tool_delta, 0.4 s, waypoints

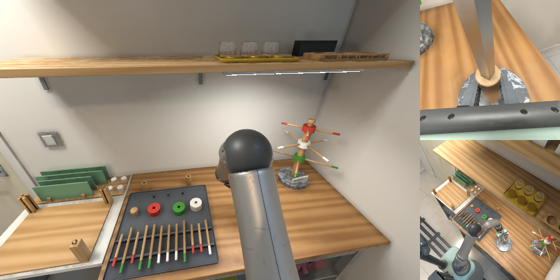R 229 610 507, 76 64 -10, -13 0 -99, 29. Base. Head -9 30. Camera 724, 0 51 86, 100 0 0

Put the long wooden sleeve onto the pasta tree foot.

R491499506501500499490 B500500500
